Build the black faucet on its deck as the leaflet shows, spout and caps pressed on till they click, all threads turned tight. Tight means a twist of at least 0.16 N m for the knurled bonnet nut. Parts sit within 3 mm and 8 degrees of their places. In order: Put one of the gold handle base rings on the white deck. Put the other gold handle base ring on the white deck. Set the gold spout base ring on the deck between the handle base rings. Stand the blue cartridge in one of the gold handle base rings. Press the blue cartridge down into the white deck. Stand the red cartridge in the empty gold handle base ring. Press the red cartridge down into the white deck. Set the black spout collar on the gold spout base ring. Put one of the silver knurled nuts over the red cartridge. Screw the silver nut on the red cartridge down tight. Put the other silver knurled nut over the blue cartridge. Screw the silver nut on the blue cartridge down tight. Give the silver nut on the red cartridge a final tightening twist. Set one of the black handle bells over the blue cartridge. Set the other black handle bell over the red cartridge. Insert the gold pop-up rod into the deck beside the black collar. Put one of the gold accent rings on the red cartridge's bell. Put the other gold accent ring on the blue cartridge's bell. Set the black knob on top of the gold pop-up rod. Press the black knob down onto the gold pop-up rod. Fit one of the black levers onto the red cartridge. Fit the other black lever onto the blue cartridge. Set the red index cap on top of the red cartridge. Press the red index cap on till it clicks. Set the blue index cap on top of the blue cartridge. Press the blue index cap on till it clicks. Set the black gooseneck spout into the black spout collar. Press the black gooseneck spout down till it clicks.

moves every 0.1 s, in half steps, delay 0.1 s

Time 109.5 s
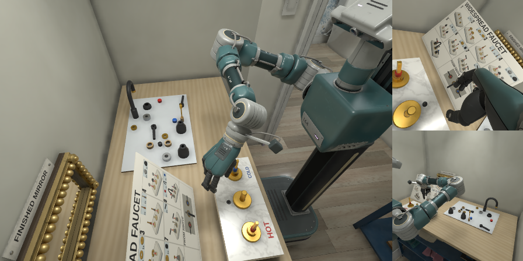C547 R513638328498600498424497435051t515514625i524579626m507580625r490540566l479539559e528583425

R441516595500538498500
R441516595500540498500e512508564
R443514593500540500500e514506561
R443514593502538500500e515506557
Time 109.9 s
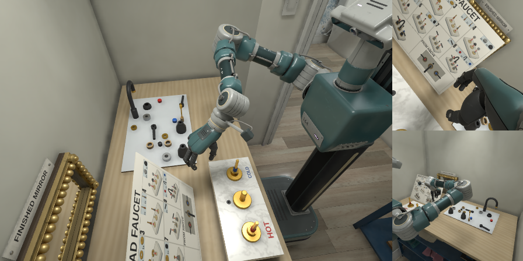C547 R501641348499600498409498458051t515514625i524579626m507580625r490540566l479539559e530584440

R443516593502538500500e516512555
R441516595500538500500e517514551
R441514595500540500500e516514547
R441514595500540500500e516514545
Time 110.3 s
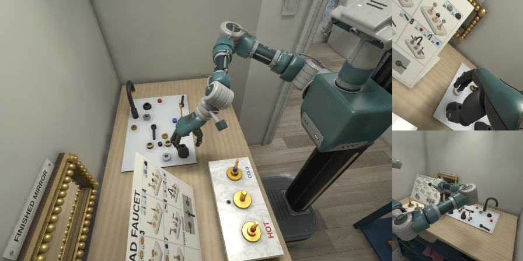C547 R489645368499600498401498484051t515514625i524579626m507580625r490540566l479539559e533586451

R443514593500538500500e516514539
R443516595502538500500e515516534
R443514595502538500500e512514527
R443514593500540500500e509514523
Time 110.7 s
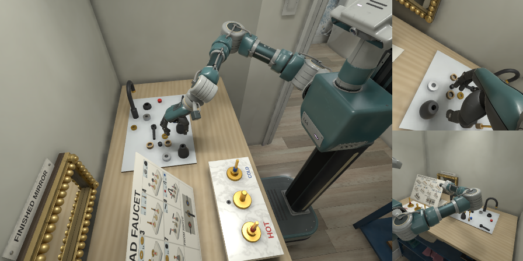C547 R476648388499600498401499512051t515514625i524579626m507580625r490540566l479539559e536589460

R441514593500540500500e508516520
R441514595500538500500e505518515
R443516595500538500500e504514511
R443514595500538500500
